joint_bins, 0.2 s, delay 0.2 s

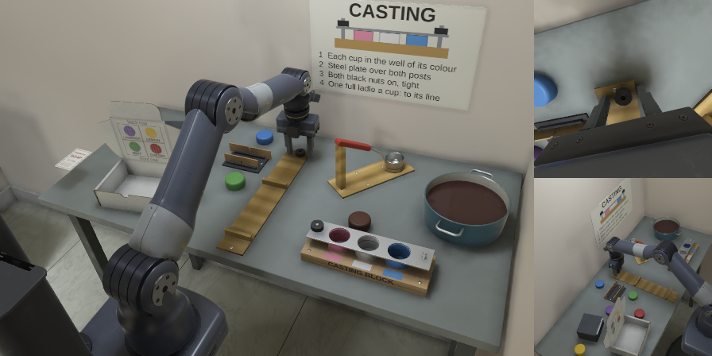R joints 7 59 44 0 76 -9, 676 -70 22, 1 0 -100, 5 -100 0, 52. Torso joints 402. Base. Camera -336 -528 824, 68 39 -62, 42 -90 -10

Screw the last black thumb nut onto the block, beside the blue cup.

128 128 127 128 128 128 46 128 128 128 128
